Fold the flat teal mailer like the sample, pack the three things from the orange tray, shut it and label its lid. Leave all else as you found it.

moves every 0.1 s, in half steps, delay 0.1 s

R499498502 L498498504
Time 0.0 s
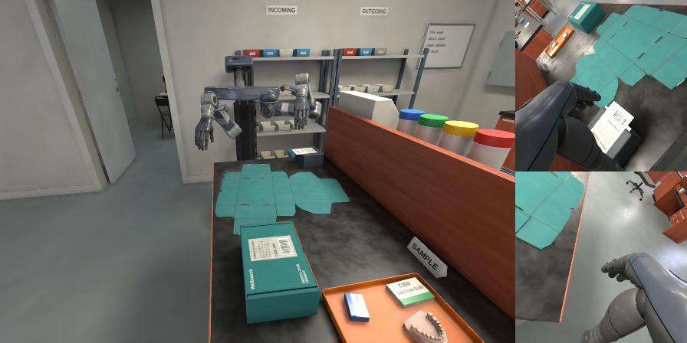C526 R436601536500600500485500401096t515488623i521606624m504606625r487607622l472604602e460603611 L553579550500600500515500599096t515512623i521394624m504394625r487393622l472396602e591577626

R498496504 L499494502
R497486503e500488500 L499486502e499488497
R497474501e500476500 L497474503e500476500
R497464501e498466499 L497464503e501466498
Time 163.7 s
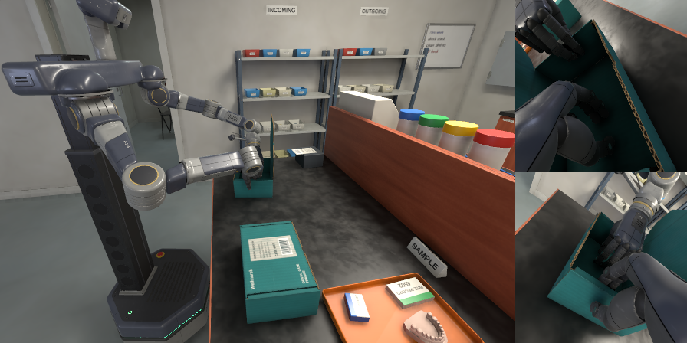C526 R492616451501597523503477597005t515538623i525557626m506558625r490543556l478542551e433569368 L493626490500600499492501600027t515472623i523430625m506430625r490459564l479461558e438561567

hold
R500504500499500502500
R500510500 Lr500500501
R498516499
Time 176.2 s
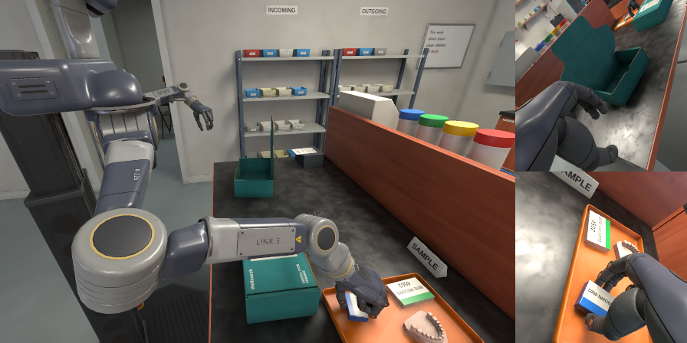C526 R555625330500600500599500490036t515521624i523572625m506572625r490541563l479539557e461554297 L434579538520597484424526560046t515484624i524423626m506423625r490459566l479461559e345550520

Ri500494499r500500497l500500498
hold
Rr500501497l500501498
hold
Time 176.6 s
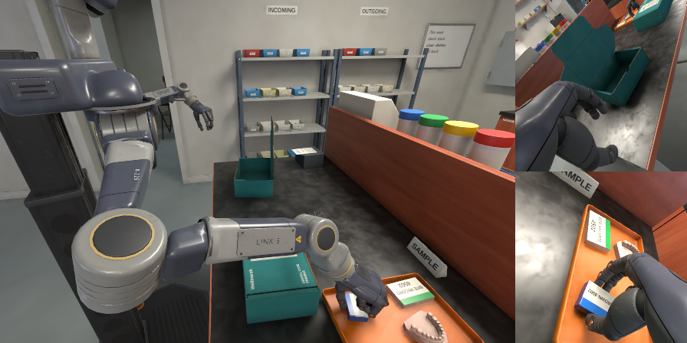C526 R555625330500600500599500490036t515521624i524571625m507571625r490541559l479540554e461554297 L434579538520597484424526560046t515484624i524423626m506423625r490459566l479461559e345550520

R498496499
R498482499r499501498l500501499
R498460499500496500500
R498422499500482500500
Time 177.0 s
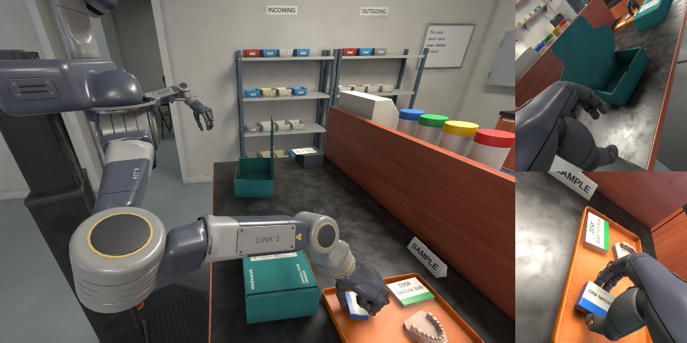C526 R555622330500600500600500490036t515521624i524571625m507571625r490542557l479541552e461553297 L434579538520597484424526560046t515484624i524423626m506423625r490459566l479461559e345550520

R494390504500466500500e488426482
R477388525500454500500
R456408549500452500500
R434444570500456500500e472476490
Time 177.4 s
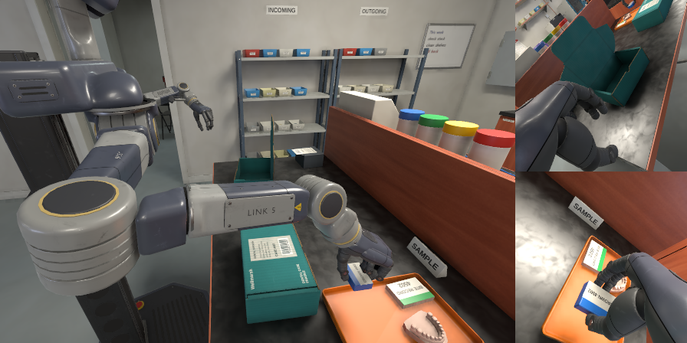C526 R552601334500600499598500518036t515521624i524571625m507571625r490542556l478541552e458540293 L434579538520597484424526560046t515484624i524423626m506423625r490459566l479461559e345550520

R420476588502460501500e472486490
R415490595502462501500e479494493
R415494595502462501500e486504497
R415492595500462500500e494502498
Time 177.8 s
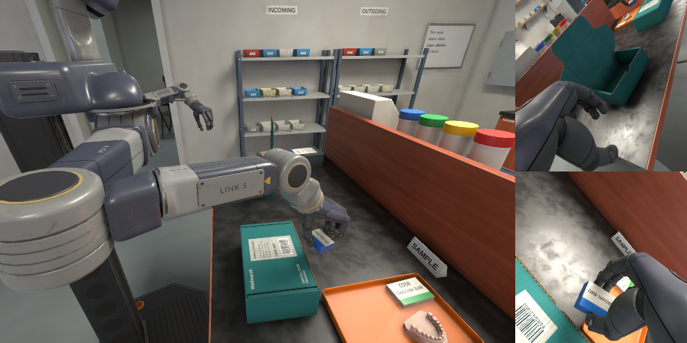C526 R535595353501600500588500547036t515521624i524571625m507571625r490542556l478541552e452536291 L434579538520597484424526560046t515484624i524423626m506423625r490459566l479461559e345550520

R414494594499462502500e506500500
R414494594501464503500e519496506
R415494595502464501500e527494507
R415494595502462501500e540498512
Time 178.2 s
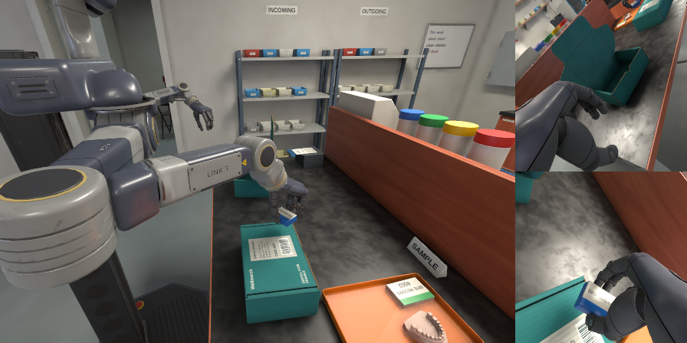C526 R516594375500600500572500570036t515521624i524571625m507571625r490542556l478541552e453536292 L434579538520597484424526560046t515484624i524423626m506423625r490459566l479461559e345550520

R416492593502462501500e554498520
R416492593500464500500
R416492593500464500500t502513498m499494499r500501499l500501499
R421494597502464501500
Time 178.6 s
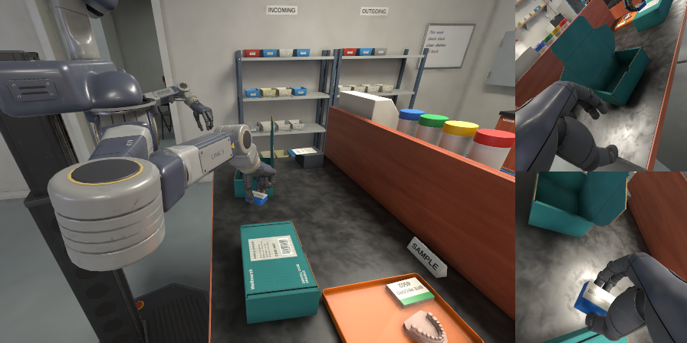C526 R498592396501600499549500587036t515521624i524571625m507571625r490542556l478541552e465535296 L434579538520597484424526560046t515484624i524423626m506423625r490459566l479461559e345550520

R431496604502466501500e615508584
R454500611500472500500e623506611
R479506619500478500500e613512629
R496510624502482501500e591512635
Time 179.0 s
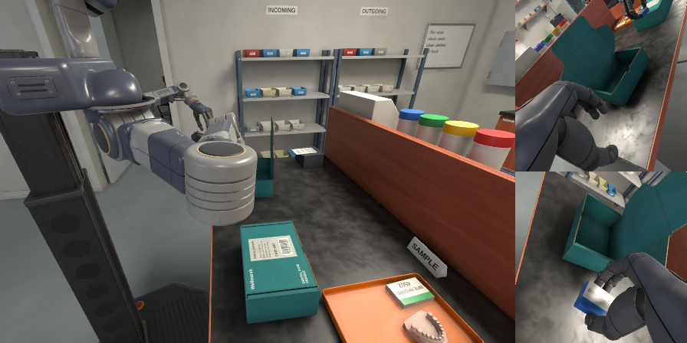C526 R485592420501600499527501596036t516521625i524571625m506571626r490543556l478542551e489537314 L434579538520597484424526560046t515484624i524423626m506423625r490459566l479461559e345549520

R505512625502484501500
R507512624502486501500
R507510624502486501500e534512627
R508510622503486499500e520508625
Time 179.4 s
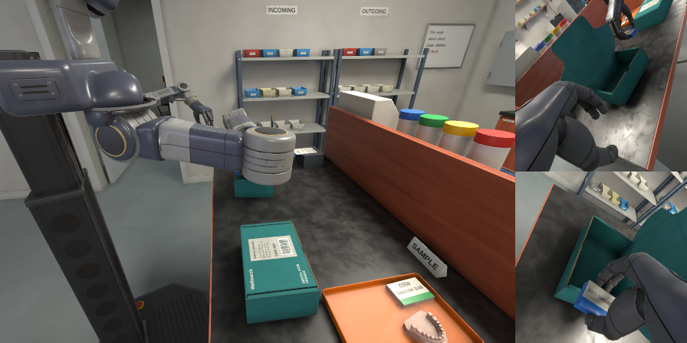C526 R487595448499600499515501599036t516521625i524571625m506571626r490543556l478542551e506540344 L434579538520597484424526560046t515484624i524423626m506423625r490459566l479461559e345550520

R510512623503486499500t500512497e508508622
R512512624503486499500
R511510615503486499500
R507506568
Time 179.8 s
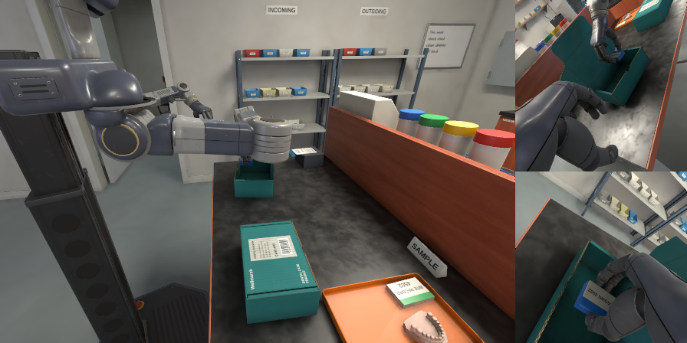C526 R488598476500600499504501600036t515521624i524571625m506571626r490543556l478542551e508542371 L434579538520597484424526560046t515484624i524423626m506423625r490459566l479461559e345550520

R503500519
R503496497503500499500
hold
hold
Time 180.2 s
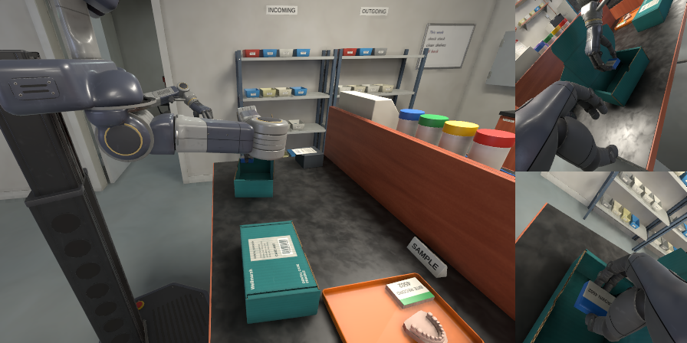C526 R489598482500600500502500600036t515521624i524571625m506571626r490543556l478542551e507544379 L434579538520597484424526560046t515484624i524423626m506423625r490459566l479461559e345550520

hold
hold
hold
R502498496
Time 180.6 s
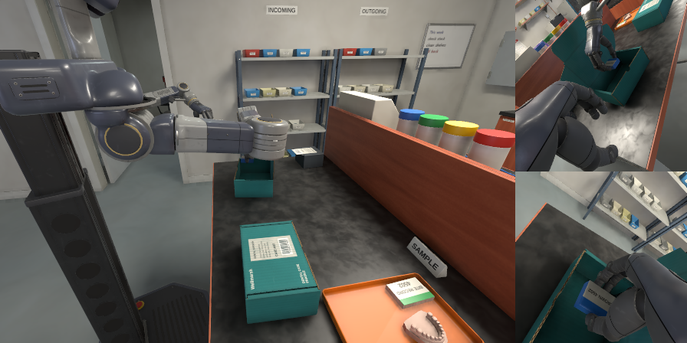C526 R489598482500600500502500600036t515521624i524571625m506571626r490543556l478542551e507544379 L434579538520597484424526560046t515484624i524423626m506423625r490459566l479461559e345550520

hold
hold
hold
R505544498e497520503
R512588498e493542501
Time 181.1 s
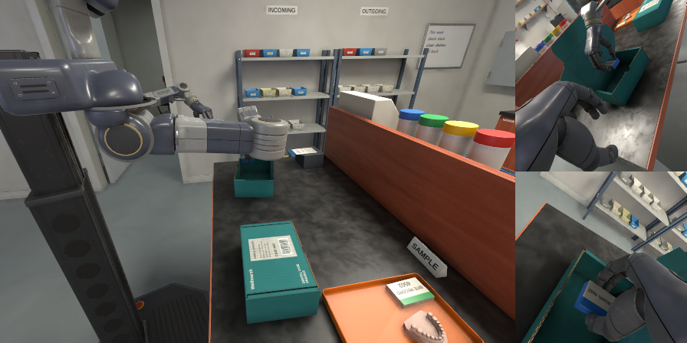C526 R490598482500600500502500600036t515521624i524571625m506571626r490543556l478542551e507544379 L434579538520597484424526560046t515484624i524423626m506423625r490459566l479461559e345550520

R508600497e490552504
R502590496e488550504
R499570497e489538506
R499550497
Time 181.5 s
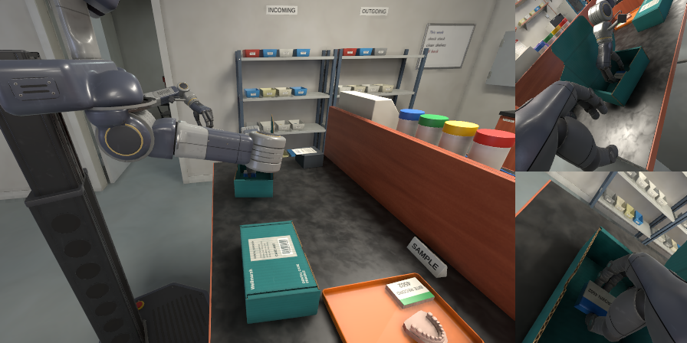C526 R491619482500600500502500600036t515521624i524571625m506571626r490543556l478542551e505554380 L434579538520597484424526560046t515484624i524423626m506423625r490459566l479461559e345550520

R499526497
hold
R499500497
hold
hold
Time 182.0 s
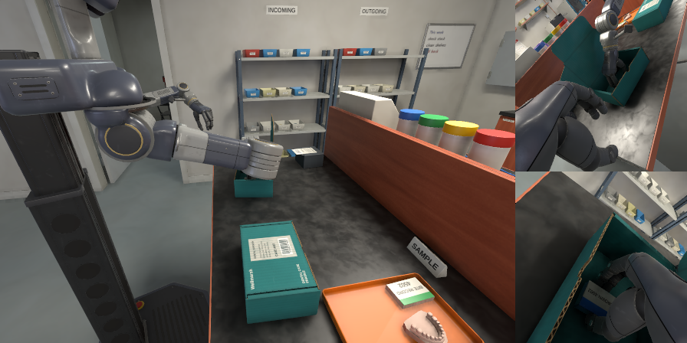C526 R491625482500600500502500600036t515521624i524571625m506571626r490543556l478542551e504557380 L434579538520597484424526560046t515484624i524423626m506423625r490459566l479461559e345550520

hold
Rt500506499i500497499m500497499
Rt501500500i500499500m500499500
Rt500499500i500502500m500502500
Rt500498500i500503500m500503500
Rt500497500i500504500m500504500
Rt500494500i500506500m500507500r500499502l500499501
Rt500496500r500497503l501497503
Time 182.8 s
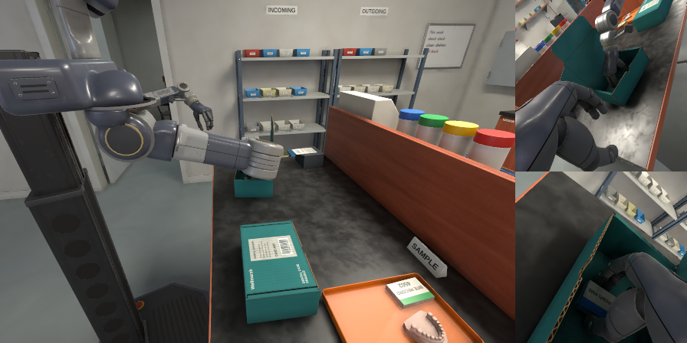C526 R491626482500600500502500600041t515518624i524574625m506574626r490543556l478542551e504557380 L434579538520597484424526560046t515484624i524423626m506423625r490459566l479461559e345550520

Rt500498500r500498506l501498506
Rm500501500r500499504l501498505
Rl500500502
Rr500500502l500500502
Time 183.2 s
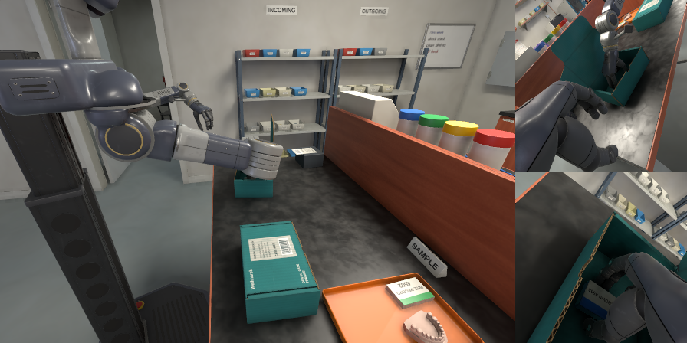C526 R491626482500600500502500600050t515514624i524579625m506580626r490540561l478539556e504557380 L434579538520597484424526560046t515484624i524423626m506423625r490459566l479461559e345550520

Rr500500502
R499468497r500500502
R499412497r500500502l501500502e513454499
R499376491r500500502e518432492
R498370480500502500500r500500502e517432481
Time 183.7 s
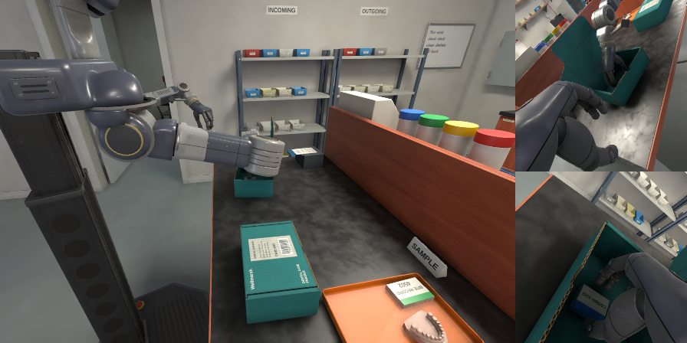C526 R491617482500600500502500600050t515514624i524579625m506580626r490540564l478539558e505553380 L434579538520597484424526560046t515484624i524423626m506423625r490459566l479461559e345550520

R493394449500506500500e515448454
R489436407500510500500e513464417
R488470376500514500500e506480392
R487488365499514502500e495486381
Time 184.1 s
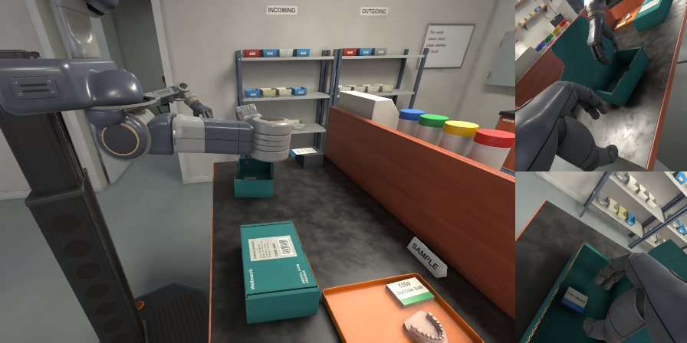C526 R490595471501600501506499600050t515514624i524579625m506580626r490540566l479539559e509541368 L434579538520597484424526560046t515484624i524423626m506423625r490459566l479461559e345550520

R485494364499514502500
R485494364497514501500
R486494367497516501500e454496366
R486494367499516502500e433490364
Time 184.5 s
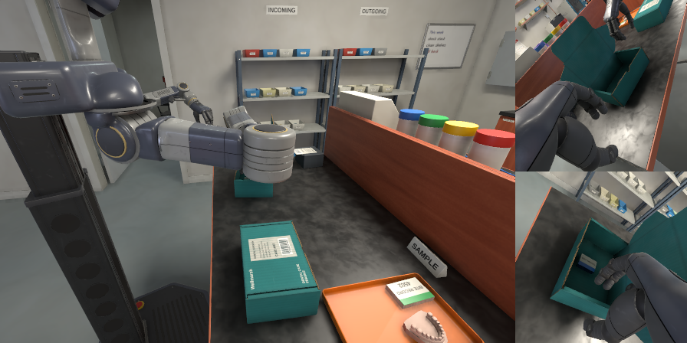C526 R487592442501600500517500599050t515514624i524579625m506580626r490540566l479539559e505539340 L434579538520597484424526560046t515484624i524423626m506423625r490459566l479461559e345550520

R498496367500516500500e409490359
R519498369500518500500e385488364
R547500381499522502500
R578502396499524502500
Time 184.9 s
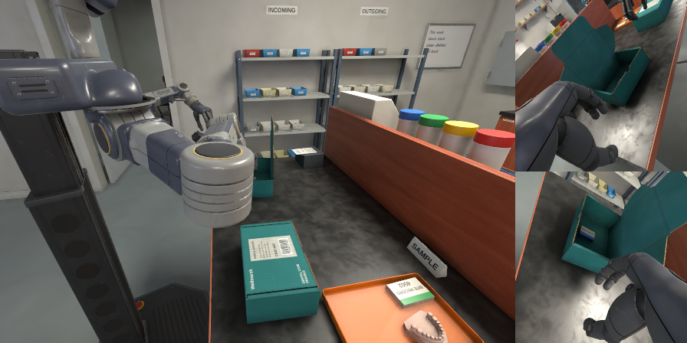C526 R487591413501600500530499595050t515514624i524579625m506580626r490540566l479539559e485536309 L434579538520597484424526560046t515484624i524423626m506423625r490459566l479461559e345550520

R595504405498524499500e418496451
R598506409498524499500e438498468
R598508409500524500500e451508478
R596506408500526500500e465512486
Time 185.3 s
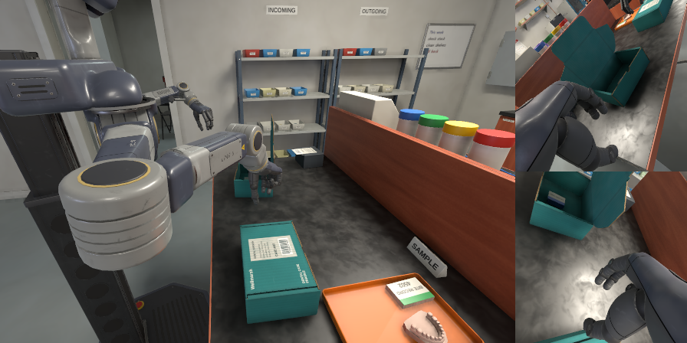C526 R506592391500600500547500588050t515514624i524579625m506580626r490540566l479539559e465536296 L434579538520597484424526560046t515484624i524423626m506423625r490459566l479461559e345550520

R596504408500526500500e478510491
R596504410498524499500e493508497
R596506410498524499500e504506502
R596506410500526500500e511508505
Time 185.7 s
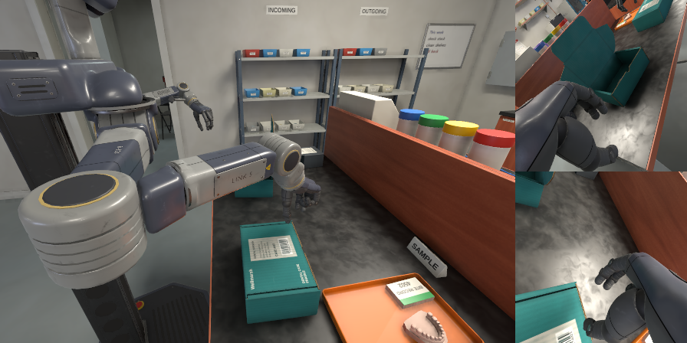C526 R528593371500600500563500578050t515514624i524579625m506580626r490540566l479539559e459539294 L434579538520597484424526560046t515484624i524423626m506423625r490459566l479461559e345550520

R596508410501526498500e517510507
R596510410500524496500e527516513
R596512410500524496500e533516516
R595516412502524496500e537518520
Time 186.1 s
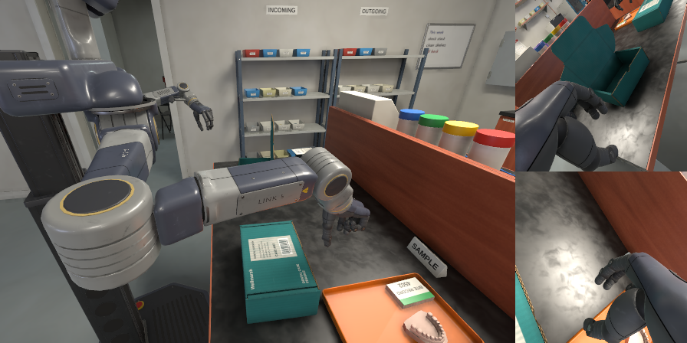C526 R550595351500600501577499564050t515514624i524579625m506580626r490540566l479539559e463542295 L434579538520597484424526560046t515484624i524423626m506423625r490459566l479461559e345549520

R595516412502524496500e546518525
R596514410500524496500e552516532
R592516414500522496500e558514539
R585514420500520496500e565510546
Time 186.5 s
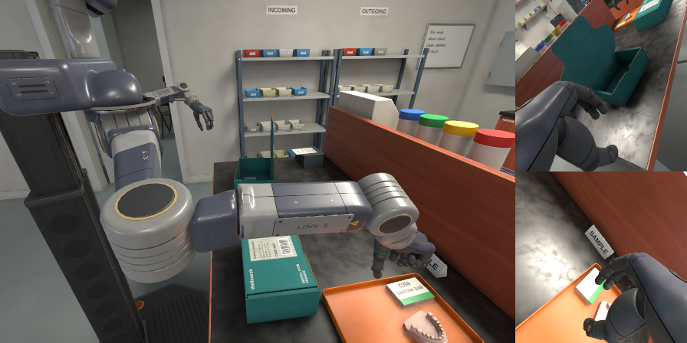C526 R571599331502600502587497549050t515514624i524579625m506580626r490540566l479539559e473546301 L434579538520597484424526560046t515484624i524423626m506423625r490459566l479461559e345550520

R574510431499518497500e565504553
R541506463499510497500
R511500489499504497500
R498496499
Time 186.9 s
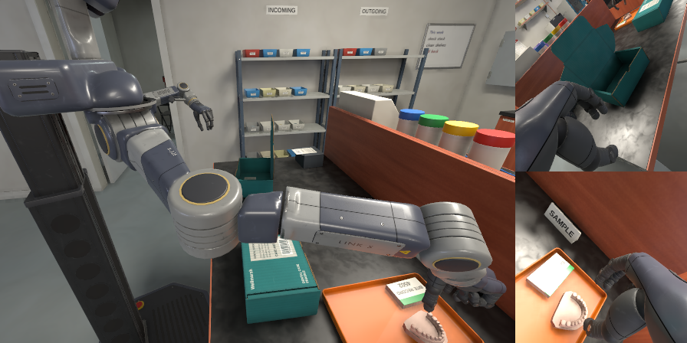C526 R586602317503600502592496538050t515514624i524579625m506580626r490540566l479539559e485547310 L434579538520597484424526560046t515484624i524423626m506423625r490459566l479461559e345550520

hold
hold
hold
hold
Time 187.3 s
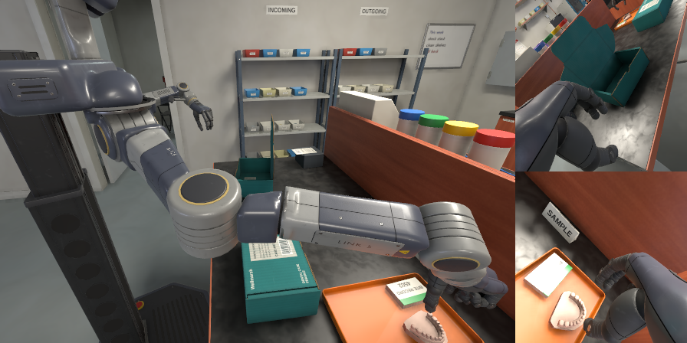C526 R586602317504600502593496538050t515514624i524579625m506580626r490540566l479539559e484547310 L434579537520597484424526560046t515484624i524423626m506423625r490459566l479461559e345550520

R497498503
hold
hold
hold
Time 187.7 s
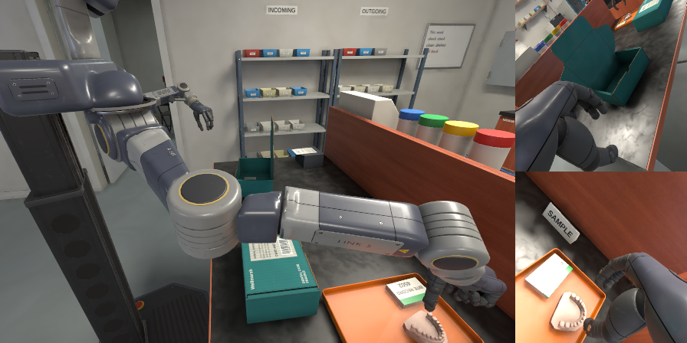C526 R586602317504600501592496538050t515514624i524579625m506580626r490540566l479539559e484547310 L434579538520597484424526560046t515484624i524423626m506423625r490459566l479461559e345550520

R498504499i500501500
R498528499t500491500i500510500m500509500
R498554499t500483500i500517500m500517499
R498566499t500482500i500518500m500518500
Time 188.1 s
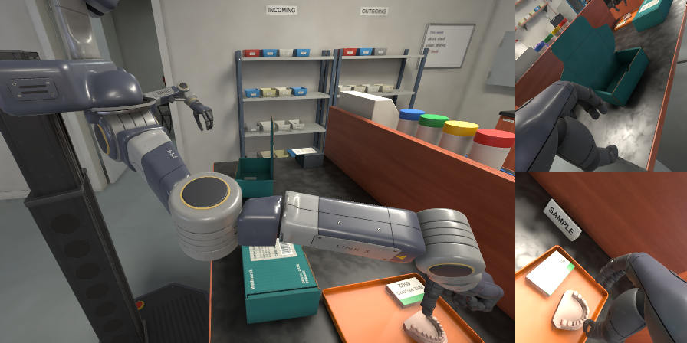C526 R586606317504600501592496538060t515510624i524585625m506585626r490540566l479539559e484548311 L434579538520597484424526560046t515484624i524423626m506423625r490459566l479461559e345550520

R498562499
R498538499
hold
hold
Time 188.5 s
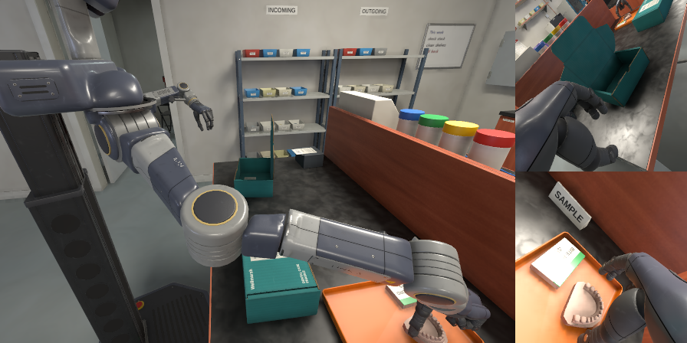C526 R586617317504600502592496538090t515494624i524599625m506599626r490540566l479539559e485555314 L434579537520597484424526560046t515484624i524423626m506423625r490459566l479461559e345550520

hold
hold
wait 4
R497502501
R497514501
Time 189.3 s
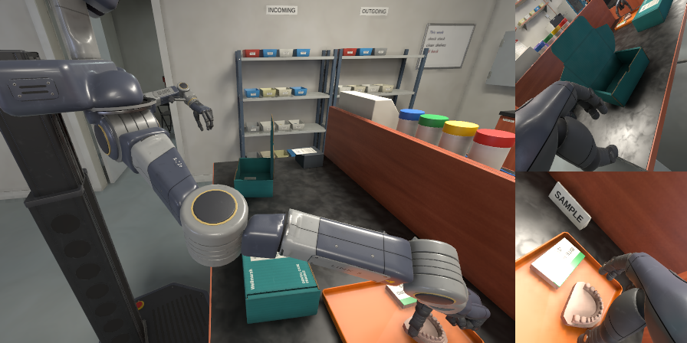C526 R586617317504600501592496538090t515494624i524600625m506599626r490540566l479539559e485555314 L434579538520597484424526560046t515484624i524423626m506423625r490459566l479461559e345550520

R498528499
R498534499
R498532499
R498518499
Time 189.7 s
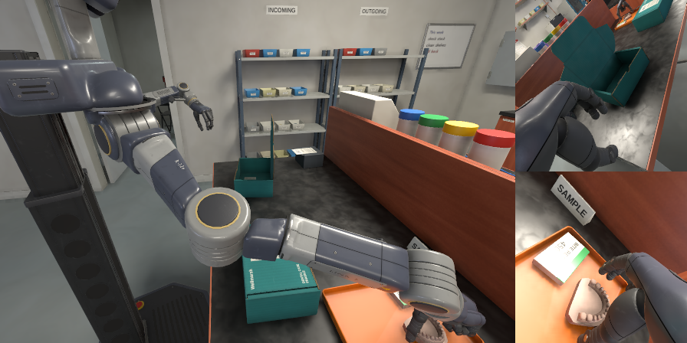C526 R586622317504600501592496538090t515494624i524600625m506599626r490540566l479539559e486558316 L434579538520597484424526560046t515484624i524423626m506423625r490459566l479461559e345550520

hold
hold
hold
hold
Rt500505500i500495500m500497499
